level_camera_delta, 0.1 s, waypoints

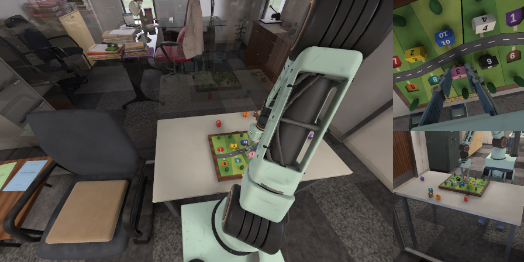R 295 632 380, 1 100 -10, 99 1 13, 33. Base. Camera 1412, 0 77 64, 100 0 0

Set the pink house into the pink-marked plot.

R500503496507500501491 B500500500
